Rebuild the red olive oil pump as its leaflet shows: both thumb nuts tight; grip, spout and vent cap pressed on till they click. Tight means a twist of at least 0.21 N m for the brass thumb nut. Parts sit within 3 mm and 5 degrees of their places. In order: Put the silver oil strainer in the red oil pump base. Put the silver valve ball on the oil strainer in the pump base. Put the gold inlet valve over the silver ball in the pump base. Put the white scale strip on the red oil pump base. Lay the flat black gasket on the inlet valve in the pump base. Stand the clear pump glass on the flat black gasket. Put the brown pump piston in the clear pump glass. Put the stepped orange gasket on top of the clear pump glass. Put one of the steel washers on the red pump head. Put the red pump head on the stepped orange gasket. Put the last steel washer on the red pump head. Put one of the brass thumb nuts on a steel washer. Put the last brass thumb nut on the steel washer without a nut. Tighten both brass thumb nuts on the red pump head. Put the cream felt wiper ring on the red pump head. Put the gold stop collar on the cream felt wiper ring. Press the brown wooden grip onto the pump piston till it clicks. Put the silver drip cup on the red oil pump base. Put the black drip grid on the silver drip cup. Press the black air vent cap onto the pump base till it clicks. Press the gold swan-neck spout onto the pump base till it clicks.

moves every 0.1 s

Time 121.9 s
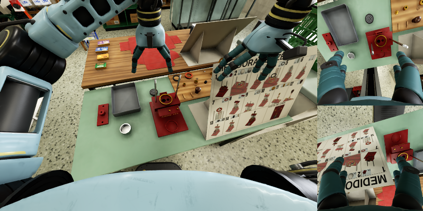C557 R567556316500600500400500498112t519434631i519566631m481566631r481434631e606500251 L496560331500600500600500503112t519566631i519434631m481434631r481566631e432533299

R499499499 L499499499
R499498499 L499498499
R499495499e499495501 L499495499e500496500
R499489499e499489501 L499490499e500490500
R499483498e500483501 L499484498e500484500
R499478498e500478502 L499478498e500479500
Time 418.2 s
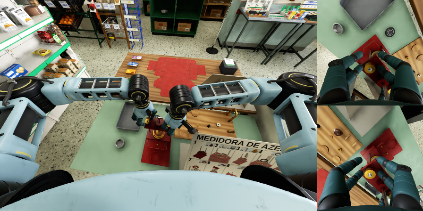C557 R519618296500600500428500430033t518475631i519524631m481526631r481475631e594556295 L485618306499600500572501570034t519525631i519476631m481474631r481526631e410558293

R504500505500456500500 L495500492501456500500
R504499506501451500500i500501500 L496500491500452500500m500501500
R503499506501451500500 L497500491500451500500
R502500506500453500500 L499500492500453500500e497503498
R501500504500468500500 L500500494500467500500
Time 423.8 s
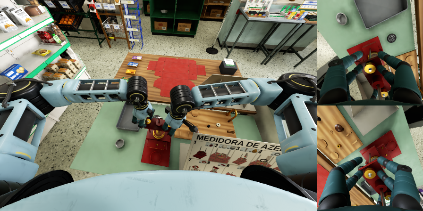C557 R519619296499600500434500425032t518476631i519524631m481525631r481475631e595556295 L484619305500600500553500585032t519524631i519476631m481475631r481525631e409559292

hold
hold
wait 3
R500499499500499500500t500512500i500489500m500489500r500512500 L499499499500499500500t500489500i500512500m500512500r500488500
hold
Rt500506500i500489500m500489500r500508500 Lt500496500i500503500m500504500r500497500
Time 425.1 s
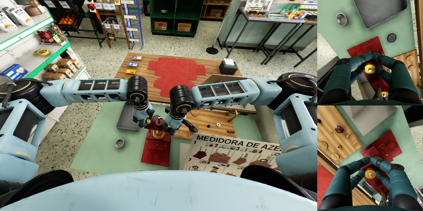C557 R519619296500600500432500427000t518493629i519508628m481519631r481482632e595556295 L484619305500600500554501584000t519508626i519497625m481482631r481518631e409559292

R497500496500519500500t500507497i500489494 L502499501500519500500
R497500497500519500500t500505498i500492496m500480492r500522491 L502499501501520500500t500492496
R498500497500514500500t500504498r500521491 L502499500501515499500
Ri500493497 L503499498500508499500
Rm500481493r500521492 Lm500530484
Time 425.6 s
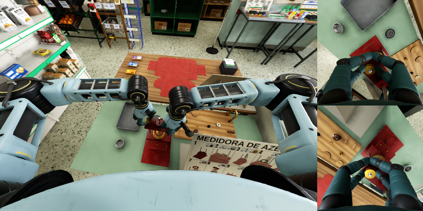C557 R518619295500600500417500445000t518494628i519506628m481518631r481482632e594557295 L485619307500600500572500569000t519508626i519497625m481482630r481518631e410558292

Rt500504498
hold
hold
hold
Ri500493497m500482493
Rr500521492
hold
hold
Ri500494497
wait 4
Rt500503498
hold
hold
Rt500505498i500492496m500480492r500522491
Rt500506498i500490495m500478491r500524490
Rt500506497r500525489
Rr500524489
Rt500505497i500492495m500479491r500523490
Rt500505498i500492496m500480491
Rt500506498i500491496m500479491r500524490
Rt500506497i500490495m500478490r500525489
hold
Rt500506497i500491495m500479491r500524490
R501499498500500500500t500503498i500494496m500482492r500521491 L502499496500500500500t500494498i500509495m500526487r500473487
R501499498500499500500t500494502i500504501m500492497r500510496 L502499496500499500500t500504501i500496501m500513495r500487494
Rt500484503i500515503m500503499r500498499 Lt500513504i500483506m500498500r500502500
R501500498500501500500t500483503i500518504m500506500r500494499 L502499496500501500500t500516504i500479506m500493501r500507500
R501500499500497500500m500506500r500494500 L502499496500497500500m500493501r500507501
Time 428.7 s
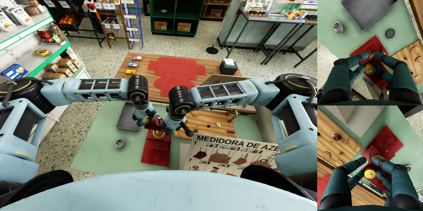C557 R518619295500600500417500444019t518481631i519516630m481521631r481479631e594557295 L485619306500600500572500569017t519519630i519485629m481480630r481521631e410558292

R502500500500490500500r500495499 L500499497500491500500m500493501r500506500
R502499501500484500500t500498500m500502500r500498500 L499500497500485500500m500497500r500502500
R502499502500481500500i500502500 L498500498500482500500m500499500
R502500502500481500500 L498500497500481500500m500501500r500499500
R502500501500481500500r500501500 L498499496500481500500
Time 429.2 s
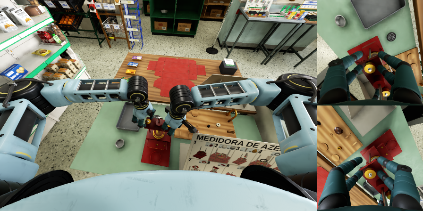C557 R519619296500600500431500427032t518476631i519524631m481525631r481475631e595557295 L484619306500600500556500583033t519525631i519476631m481475631r481526631e410559292

R502500500501485500500 L498499496500485500500
R501499499501491500500
hold
L500500499
hold
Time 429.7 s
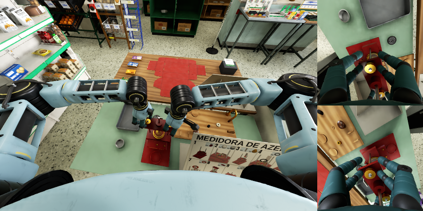C557 R519619296500600500442500419033t518476631i519525631m481525631r481475631e595556295 L484619305500600500545500589033t519525631i519476631m481475631r481525631e409560291

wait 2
R500500499t500507500i500493500m500493500r500507500 L500500499500499500500t500493500i500507500m500507500r500493500
R500500499500499500500t500512500i500488500m500488500r500512500 Lt500488500i500512500m500512500r500488500
Rm500488500 Lt500489500m500512500r500488500
R500500499500500500500t500503499i500494498m500493498r500507498 L500499499500501500500t500497499i500507498m500508498r500493498
R500500499t500506496i500486493m500483492r500518492 Lt500493496i500514493m500518492r500482492
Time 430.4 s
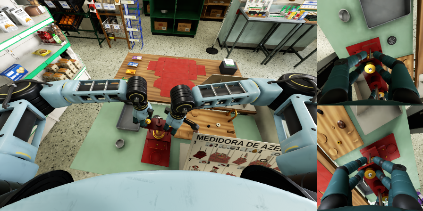C557 R519619296500600500442500418011t518486631i519514631m481519632r481480632e595556295 L484619305500600500544500590011t519514631i519487631m481481632r481519632e409560292

R500500499500502500500t500513492i500478487m500472485r500528485 L500500499500502500500t500487492i500522487m500529484r500472485
R499500498500507500500t500514492i500478487m500470484r500530484e500498501 L501500500500506500500t500486492i500521487m500530483r500470484
R498499497500512500500t500509495i500486491m500470484r500530484 L501499501500512500500t500491495i500515491m500531483r500470483e501494502
R498499497500516500500r500530484 L501499501500517500500m500531483r500469483
R498499497500517500500m500470484 L501499501500517500500i500513492
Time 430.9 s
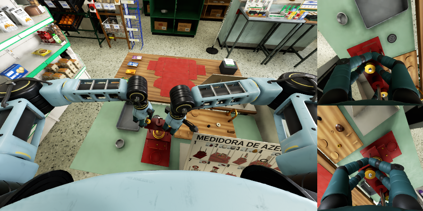C557 R519619296500600500433500426000t518492626i519503625m481518631r481482631e595556295 L484619305499600499555501584000t519508626i519497625m481482631r481518631e409558292

R498499497500512500500 L501499501501512499500
R499499498
L500499499500503500500
hold
L501499498500501500500
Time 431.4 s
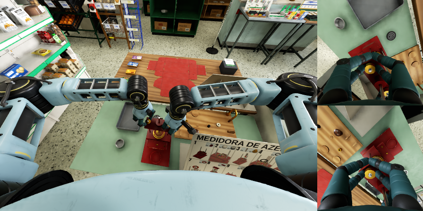C557 R519619295500600500425500433000t518492626i519503625m481518631r481482631e594556295 L484619306500600500563500578000t519508626i519497625m481481631r481518631e410558292

hold
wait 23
Ri500488494m500471485r500529485 Li500512493m500531484r500471485
Rt500500499i500498499m500481491r500519491 Lt500499500i500502499m500520491r500481491
Rt500488503i500513504m500498498r500502498 Lt500511503i500487504m500503497r500497498
Rt500482504i500522506m500508500r500493500 Lt500517504i500478506m500493500r500507500
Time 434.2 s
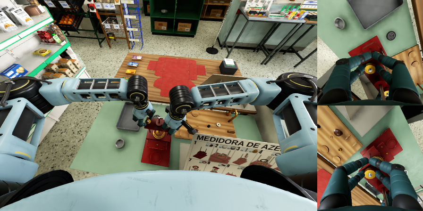C557 R518619295500600500425500433005t518486628i519508626m481519630r481480631e594556295 L484619306500600500563500577005t519513628i519492627m481480631r481520631e410558292

Rt500485504m500509500r500492500 Lt500516503i500479505m500492500r500508500
Ri500514503m500509501r500492501 Lt500509502i500486503m500492500r500508500
Rt500497501m500504501r500496501 Lm500496500r500504500
Rr500499500 Lm500499500r500501500
Rm500499500
Lm500501500r500499500
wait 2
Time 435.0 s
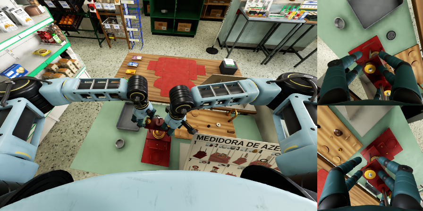C557 R518619295500600500425500434035t518474631i519526631m481526631r481474631e594556295 L484619306500600500564500577035t519526631i519475631m481473631r481526631e410558292

R501500500500493500500 L500500498500493500500
R502500501500486500500 L499500497500486500500
R503500501500481500500 L498500496500480500500
R502499501500480500500 L498499496500480500500
R501499500500486500500 L499499497500486500500
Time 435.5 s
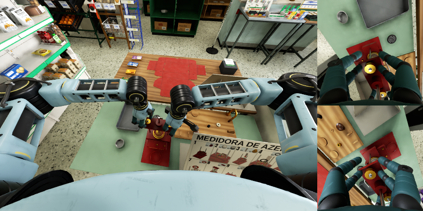C557 R519619296500600500440500420035t518474631i519526631m481526631r481474631e595556295 L484619305500600500547500588035t519526631i519475631m481474631r481526631e409559292

hold
hold
hold
Rt500505500i500496500m500495500r500505500 Lt500495500i500505500m500504500r500496500
hold
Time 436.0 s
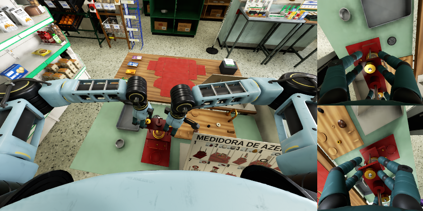C557 R519619296500600500445500417032t518476631i519524631m481524631r481476631e595556295 L484619305500600500542500591031t519523631i519476631m481475631r481525631e409559292

Rt500505500i500496500m500495500 Lt500495500m500504500r500496500
Rt500505500i500496500m500495500r500504500 Lt500495500i500505500m500504500r500496500
Rt500505500i500496500m500495500r500504500 Lt500495500i500505500m500504500r500496500
Rt500505500i500496500m500495500r500504500 Lt500495500m500504500r500496500
Rt500505500i500496500m500501500r500499500 Lt500495500i500505500m500504500r500496500
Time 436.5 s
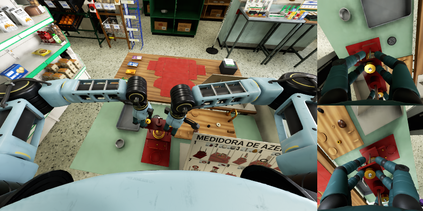C557 R519619296500600500445500417018t518484631i519518631m481520631r481479631e595556295 L484619305500600500542500591017t519516631i519483631m481480631r481520631e409559292

Rt500505500i500496500m500501500r500499500 Lt500495500i500505500m500499500r500501500
Rt500505500i500496501 Lt500495500
Rt500505500i500496501 Lt500495500i500505500
Rt500505500i500495500 Lt500495500i500505500
Rt500505500i500494500 Lt500495500
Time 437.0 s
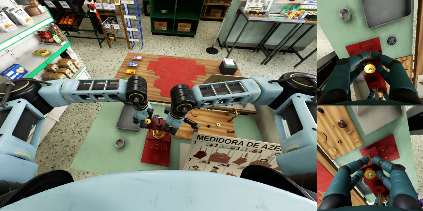C557 R519619296500600500445500417005t518492631i519513631m481521631r481478631e595556295 L484619305500600500542500591003t519508631i519490631m481479631r481521631e409559292

Rt500505500i500494500 Lt500495500i500505500
Ri500495500 Li500505500
Ri500494500 Lt500499500i500503500
Rt500505497i500491496m500490497r500509497 Lt500494497i500509496m500510498r500490498
Rt500513493i500481489m500478492r500521492 Lt500498499i500504499m500504500r500496500
Rt500520488i500471481m500468485r500531485 Li500502499m500501500r500499500
Rt500521487i500470479m500467482r500533483 Lt500491495i500514493m500512495r500487495
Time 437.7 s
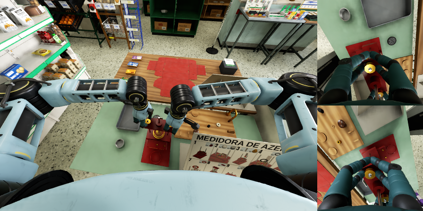C557 R519619296500600500445500417000t518496630i519506631m481518631r481481630e595556295 L484619305500600500542500591000t519505631i519492632m481480631r481520631e409559292

Ri500470479 Lt500483491i500526485m500525489r500475489
Rt500520488 Lt500478487i500532478m500532483r500468483
Lm500531484
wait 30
R500499498500507500500 L501499500500508500500
R499499497500515500500 L502499501500516500500
R498499497500521500500 L502499502500521500500
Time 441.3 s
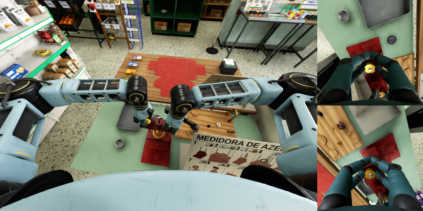C557 R519619296500600500438500421000t518497630i519506631m481518631r481482630e595556295 L484619305500600500549500587000t519503630i519494631m481482630r481518630e409559292

R498499497501521500500 L502499502500521500500
R499499497501515500500 L502499501500515500500
hold
hold
R500500499 L500500499
hold
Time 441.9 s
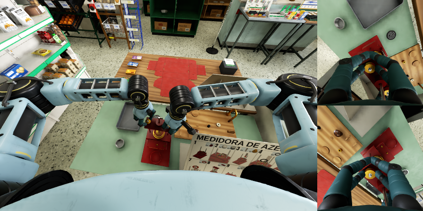C557 R519619295500600500424500435000t518497630i519506631m481518631r481482630e594557295 L485619306500600499564501577000t519503630i519494631m481481631r481518630e410558292

R500500499500502500500
R499499498500508500500
R498499498500514500500e499500501
R498499498500513500500
hold
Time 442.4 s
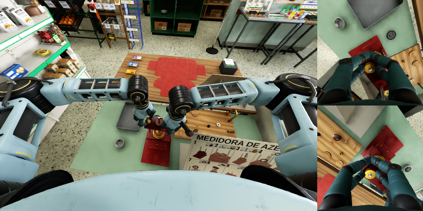C557 R518619295500600500417500445000t518497630i519506631m481518631r481482630e594557295 L485619306500600499564501577000t519503630i519494631m481481631r481518630e410558292

hold
hold
R499500498500509500500
R498500498500515500500
R498500498500514500500
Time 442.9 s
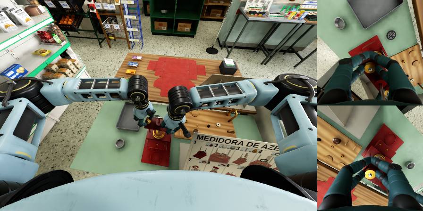C557 R517619295500600500411500454000t518497630i519506631m481518631r481482631e593557295 L485619306500600499564501577000t519503630i519494631m481481631r481518630e410558292

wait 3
Ri500471480m500468483 Lt500481488i500530479m500531484r500470484
Rt500510493i500481487m500476489r500524489 Lt500490493i500520487m500523490r500478490
Rt500492499i500502497m500493497r500507497 Lt500508499i500498497m500506497r500494497
Rt500483501i500518500m500506500r500494500 Lt500517500i500482500m500494500r500506500
Rt500483501i500520501m500508500r500493500 Lt500516501i500480501m500493500r500508500
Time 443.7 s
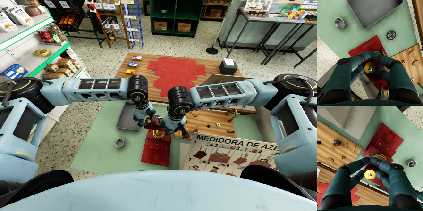C557 R517619295500600500410500457003t518490629i519509629m481520631r481480631e593558296 L485619306500600499564501577004t519511629i519491629m481479631r481520630e410558292

Rt500484502i500517502m500508500r500493501 Lt500515502m500493501r500508501
Lr500505501
Rm500502500r500498500 Lm500498500r500501500
Lt500502500
Rm500499500r500501500 Lm500501500
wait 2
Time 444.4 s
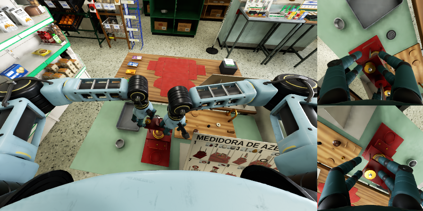C557 R517619295500600500409500458036t518474631i519526631m481527631r481474631e593558295 L485619306500600499565501576036t519526631i519474631m481474631r481526631e410558292

R500491499t500497500i500503500m500503500r500497500 L500491499
R501483499m500503500 L499483499
R506477499 L496478498501500500500
R515477500 L489479497501500501500
R530481504500499500500 L475488494502501502500
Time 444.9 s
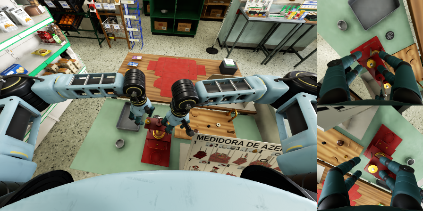C557 R521611295500600500409500458041t518471631i519529631m481529631r481471631e596555294 L482612306500600501565500576036t519526631i519474631m481474631r481526631e408555292

R543487510500498500500 L461500489502501503500
R552499517500498500500e543492464 L451514485503501504500
R555510521500498500500 L448523484503501504500
R554519524500497499500 L448531484503502504500
R553525524500497499500 L450535484503502504500
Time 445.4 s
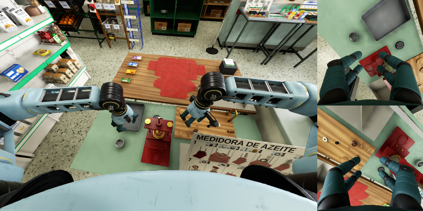C557 R543613304499600500411499455041t518471631i519529631m481529631r481471631e614552279 L461620300495600506567499574036t519526631i519474631m481474631r481526631e392556279

R552529523500497499500 L452539485503501505500
R551532521 L454540486503501505500
R552534518501498499500 L455541486503501505500
R552536516501497499500 L456541487503502504500
R552537513 L456540488504501504500
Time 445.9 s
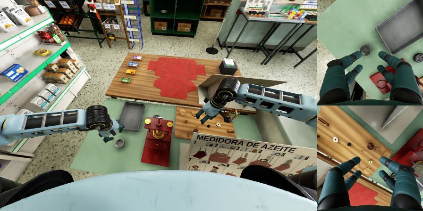C557 R566628313499600500413499451041t518471631i519529631m481529631r481471631e622555266 L440638295489599510568500573036t519526631i519474631m481474631r481526631e381559261

R552537510501497499500 L458537489504501504500
R551538508 L464529491503501503500
R551539506501497499500 L472520494502501503500
R551540504 L483510496
R551541503 L493504498501500501500
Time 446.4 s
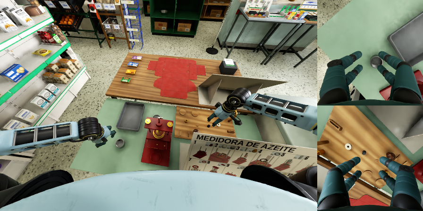C557 R588645317499600500415499448041t518471631i519529631m481529631r481471631e625557259 L427649292485598514569500572036t519526631i519474631m481474631r481526631e377559250

R549542502
R547544502
R543545503e495509510
R538543504
R530536505
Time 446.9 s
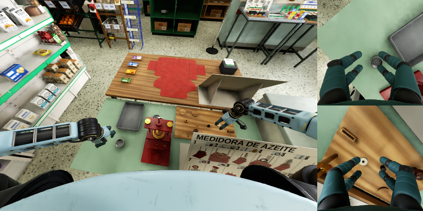C557 R607664319499600500415499448041t518471631i519529631m481529631r481471631e623561261 L427649292485598514569500572036t519526631i519474631m481474631r481526631e377559250

R522528504
R512517502
R505508500
hold
hold
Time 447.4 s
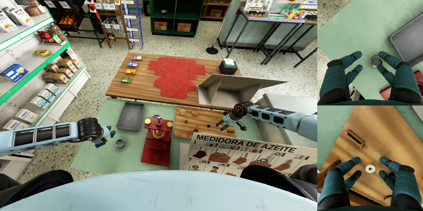C557 R612670320500600500415500448041t518471631i519529631m481529631r481471631e622564264 L427649292485598514569500572036t519526631i519474631m481474631r481526631e377559250

hold
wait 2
R500502499
R500505499
R500507499
R499507500
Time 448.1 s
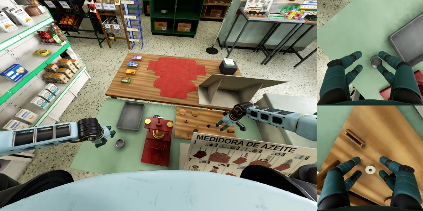C557 R612672320500600500415500448041t518471631i519529631m481529631r481471631e621565264 L427649292485598514569500572036t519526631i519474631m481474631r481526631e377559250

R499507500
R499507499
R499507499
R500506499
R500504499
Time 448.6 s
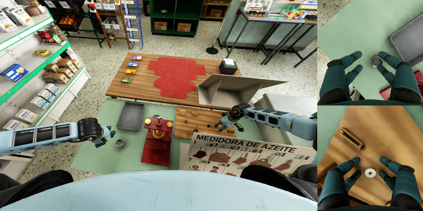C557 R612675320500600500415500448041t518471631i519529631m481529631r481471631e620567266 L427649292485598514569500572036t519526631i519474631m481474631r481526631e377559250

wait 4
Rt500499500
hold
Ri500501500
hold
hold
Rt500511500i500489500m500489500r500512500
Rt500512500
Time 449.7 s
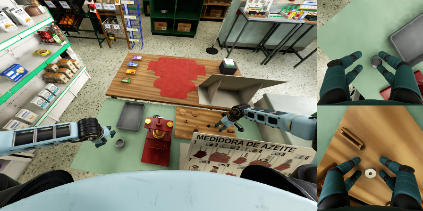C557 R612676320500600500415500448041t519471631i519529631m481529631r481471631e620567266 L427649292485598514569500572036t519526631i519474631m481474631r481526631e377559250

Rt500512500i500488500m500488500r500512500
Rt500503499i500495499m500495499r500505499
Rt500503498i500493497m500491497r500509497
Rt500503498i500494497r500510496
Rt500505499i500493498m500490497r500512497
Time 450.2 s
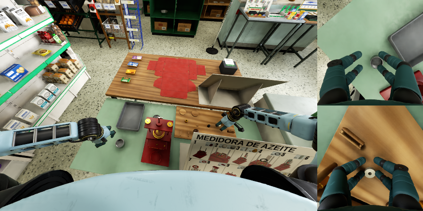C557 R612676320500600501415500448014t519484629i519514629m481519631r481480631e620567266 L427649292485598514569500572036t519526631i519474631m481474631r481526631e377559250

hold
Rr500511497
hold
R499497499
R498491499
R494481499
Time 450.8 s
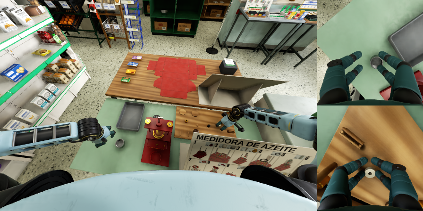C557 R612675320500600500415500448006t519487629i519510628m481519631r481480631e620566265 L427649292485598514569500572036t519526631i519474631m481474631r481526631e377559250

R487472498m500490497
R476464496
R466460494500501500500
R458457493
R455456492499502500500
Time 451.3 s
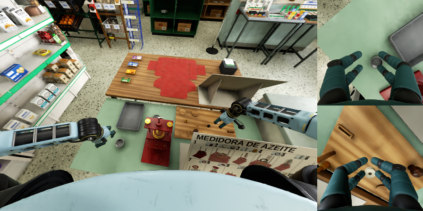C557 R603661319500600501414501448006t519487629i519510628m481519631r481481631e624560260 L427649292485598514569500572036t519526631i519474631m481474631r481526631e377559250

R453457491
R452458490499502501500
R451459489
R451460489
R450460488499501500500
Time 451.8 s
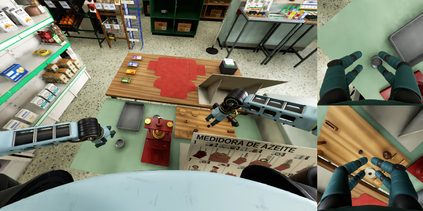C557 R580641314500600501413500451006t519487629i519510628m481519631r481481631e625556259 L427649292485598514569500572036t519526631i519474631m481474631r481526631e377559250

R450460488499502500500e494495517
R450461488e491492523
R450461488e490492525
R450462487500501501500
R449462487
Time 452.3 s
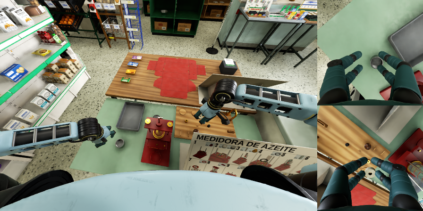C557 R558623309500600501412501452006t519487629i519510628m481519631r481481631e621554269 L427649292485598514569500572036t519526631i519474631m481474631r481526631e377559250

R449463487499502501500
R448463487
R448464486499502500500
R447465486
R446467486
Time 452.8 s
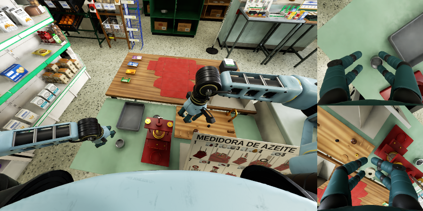C557 R535607304501600500411501455006t519487629i519510628m481519631r481481631e609551285 L427649292485598514569500572036t519526631i519474631m481474631r481526631e377559250

R445468486500501501500
R445472486e450486533
R446476486500502501500e450484528
R452484488e452488522 Le500498502
R460491490
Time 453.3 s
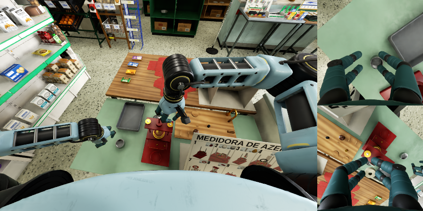C557 R511596298501600500410501457006t519487629i519510628m481519631r481481631e587545299 L427649292485598514569500572036t519526631i519474631m481474631r481526631e377559250

R473495493
R487499496
hold
hold
hold
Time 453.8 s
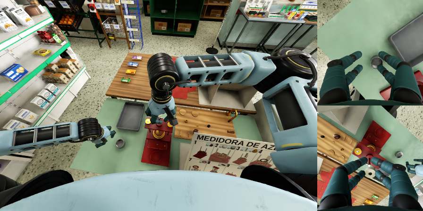C557 R504595297500600500410500457006t519487629i519510628m481519631r481481631e580544302 L427649292485598514569500572036t519526631i519474631m481474631r481526631e377559250

hold
hold
hold
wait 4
R502499499
hold
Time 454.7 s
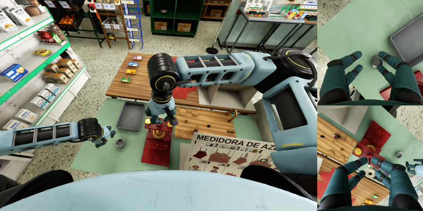C557 R504595297500600500410500457006t519487629i519510628m481519631r481481631e580544302 L427649292485598514569500572036t519526631i519474631m481474631r481526631e377559250

hold
hold
R502506499
R503512499
R503517499
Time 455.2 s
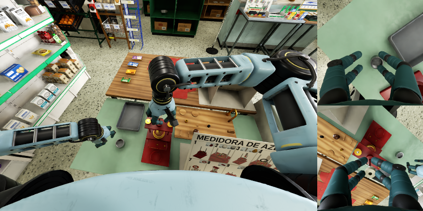C557 R504597297500600500410500457006t519487629i519510628m481519631r481481631e581545302 L427649292485598514569500572036t519526631i519474631m481474631r481526631e377559250

R503516499
R502511499
R502505499
hold
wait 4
R500501499
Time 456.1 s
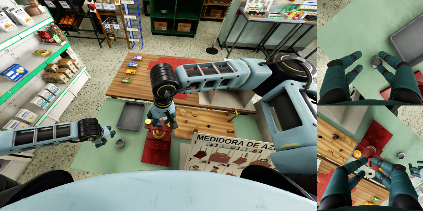C557 R505601297500600500410500457006t519487629i519510628m481519631r481481631e581547302 L427649292485598514569500572036t519526631i519474631m481474631r481526631e377559250

R500503499
R500505499
R500505499
hold
R501501499
